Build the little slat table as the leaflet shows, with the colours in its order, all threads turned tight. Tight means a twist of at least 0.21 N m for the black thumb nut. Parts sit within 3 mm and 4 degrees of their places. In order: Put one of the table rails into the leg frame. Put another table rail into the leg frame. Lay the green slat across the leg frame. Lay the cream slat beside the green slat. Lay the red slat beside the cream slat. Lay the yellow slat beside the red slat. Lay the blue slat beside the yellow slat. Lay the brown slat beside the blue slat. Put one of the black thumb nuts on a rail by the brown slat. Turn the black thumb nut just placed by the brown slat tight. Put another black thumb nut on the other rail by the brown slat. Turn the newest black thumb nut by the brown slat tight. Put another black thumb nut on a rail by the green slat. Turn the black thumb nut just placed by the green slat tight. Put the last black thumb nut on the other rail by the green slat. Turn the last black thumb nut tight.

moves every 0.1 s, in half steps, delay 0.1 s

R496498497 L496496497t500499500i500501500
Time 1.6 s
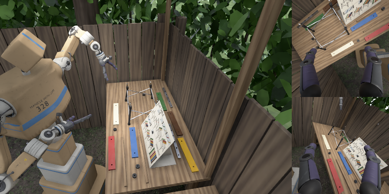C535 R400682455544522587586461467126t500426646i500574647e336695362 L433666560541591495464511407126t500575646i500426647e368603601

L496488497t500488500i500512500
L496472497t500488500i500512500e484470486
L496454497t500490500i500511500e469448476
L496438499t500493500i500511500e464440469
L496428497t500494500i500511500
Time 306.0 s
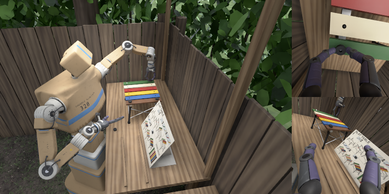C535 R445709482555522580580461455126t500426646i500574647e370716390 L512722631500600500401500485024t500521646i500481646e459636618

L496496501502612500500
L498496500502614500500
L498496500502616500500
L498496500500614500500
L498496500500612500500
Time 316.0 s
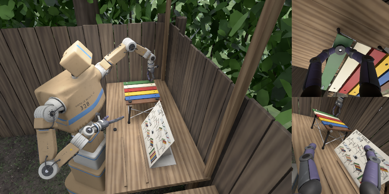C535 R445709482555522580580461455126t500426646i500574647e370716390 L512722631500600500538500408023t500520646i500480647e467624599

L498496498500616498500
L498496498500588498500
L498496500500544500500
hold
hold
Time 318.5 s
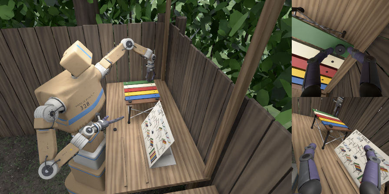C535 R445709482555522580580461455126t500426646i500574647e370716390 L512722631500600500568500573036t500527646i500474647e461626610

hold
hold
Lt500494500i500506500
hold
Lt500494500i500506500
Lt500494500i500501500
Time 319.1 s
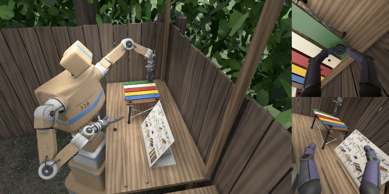C535 R445709482555522580580461455126t500426646i500574647e370715390 L512722631500600500565500576028t500522646i500477647e461626610

Lt500495498i500508497
Lt500486494i500523491
Lt500477489i500536482
Lt500474487i500539479
Li500539479
hold
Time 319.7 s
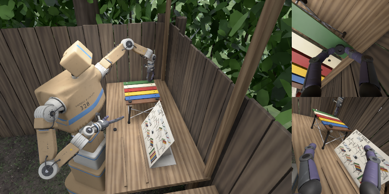C535 R445709482555522580580461455126t500426646i500574647e370715390 L512722631500600500566500575023t500519645i500479646e461626610

L498494500500518498500
L498494500500552498500
L498494498500578500500
L496496497502588500500
L496496499502588500500
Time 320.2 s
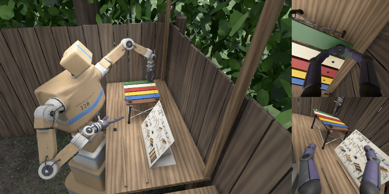C535 R445709482555522580580461455126t500426646i500574647e370715390 L512722631500600500590500544022t500518645i500479646e462625608

L496494499500590500500
L496494499500580500500
L496496499500562498500
L496496499500546498500
L496494501500542500500
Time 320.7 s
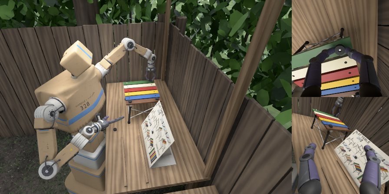C535 R445709482555522580580461455126t500426646i500574647e370716390 L512723631500600500598500479022t500519645i500480646e463624605

L498494502500542500500
L498496502500540500500
L496494499500540498500
L496494501502542498500
L498496502502542500500
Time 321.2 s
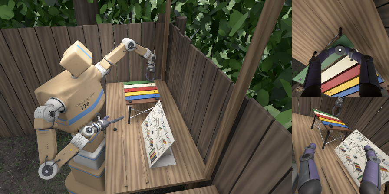C535 R445709482555522580580461455126t500426646i500574647e370716390 L512722631500600500583500444022t500519645i500480646e464623603

L498494502500540500500
L498494502500540500500
L498496502500540498500
L498494502500542498500
L498494502500542500500
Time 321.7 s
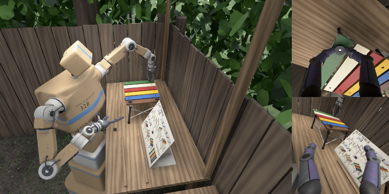C535 R445709482555522580580461455126t500426646i500574647e370716390 L512723631500600500557500418022t500519645i500480646e465623601

L498496502502536500500
L498494502502526498500
L498494502500518498500
L498494502500514500500
L498494502500514500500
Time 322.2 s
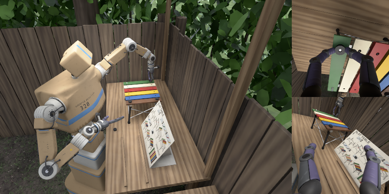C535 R445709482555522580580461455126t500426646i500574647e370716390 L512723631500600500534500406022t500519645i500480646e466624600

L498494502500514500500
L498494502500514498500
L498496502500514498500
L498494502500514500500
L498494502502514500500
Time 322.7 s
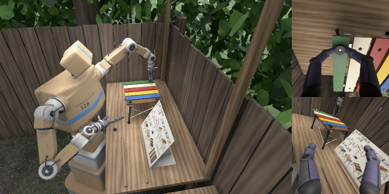C535 R445709482555522580580461455126t500426646i500574647e370716390 L512723631500600500522500403022t500519645i500480646e467624600

L498496502502514500500
L496496499500496500500
hold
hold
hold
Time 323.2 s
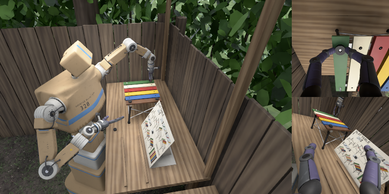C535 R445709482555522580580461455126t500426646i500574647e370716390 L512723631500600500521500402023t500520646i500480646e467624599

hold
Lt500485494i500522491
Lt500499500i500502500
Lt500502500i500498500
Lt500503500i500496500
Lt500505500i500494500
Lt500505500
L498496498t500503500i500497500
hold
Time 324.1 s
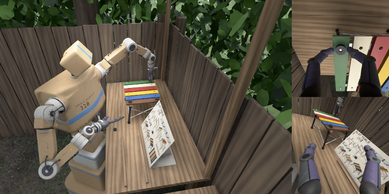C535 R445709482555522580580461455126t500426646i500574647e370716390 L512722631500600500521500402036t500527646i500474647e467624599

hold
hold
L496490497t500504500i500496500
L496482497
L496474499
L496464499
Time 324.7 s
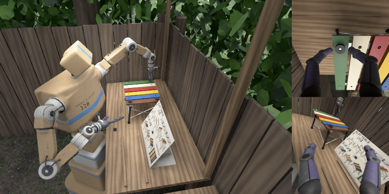C535 R445709482555522580580461455126t500426646i500574647e370716390 L512720631500600500521500402044t500531646i500470647e466622599

L491444495500498500500
L483428490500492498500e466456496
L467432477500476498500e442444509
L450450469502460498500e431446521
L446462469502458500500e437460520
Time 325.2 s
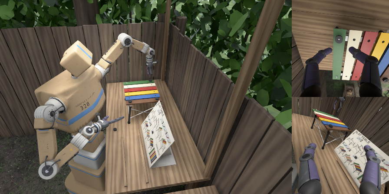C535 R445709482555522580580461455126t500426646i500574647e370715390 L506706627502600500535500407045t500531646i500470647e454610600

L451468473500464502500e454474514
L466478481497474504500e473486507
L479484487497484504500e487494504
hold
hold
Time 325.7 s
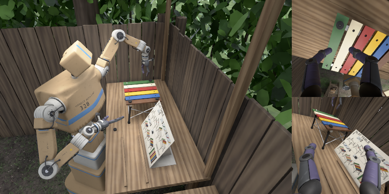C535 R445709482555522580580461455126t500426646i500574647e370716390 L499701623500600500554500416045t500531646i500470647e446606603

hold
B501497500
B502489500
B504478500
B507466500
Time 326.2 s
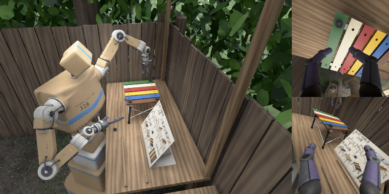C535 R444708478555522580580461455126t500426646i500574647e369715385 L498702619500600499554499416045t500531646i500470647e445606598

B509456500
B511447500
L496498499500498500500 B513439500
B513436500
B513434500
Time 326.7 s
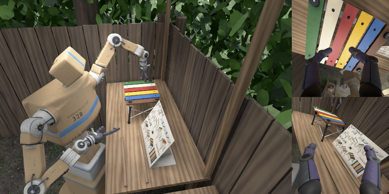C535 R440709449555522580580461455126t500426646i500574647e364715357 L494701590500600500554500416045t500531646i500470647e440606570

B513433500
B513435500
B512443500
B511449500
B509459500
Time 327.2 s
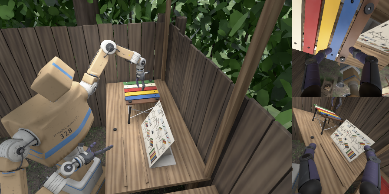C535 R434709417555521580580461455126t500426646i500574647e359716326 L488701558500600500554500416045t500531646i500470647e435606539

B506469500
B504481500
hold
hold
hold
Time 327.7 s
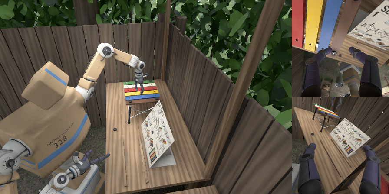C535 R433709409555522580580461455126t500426646i500574647e358716317 L487701550500600500554500416045t500531646i500470647e434606530

hold
hold
hold
hold
hold
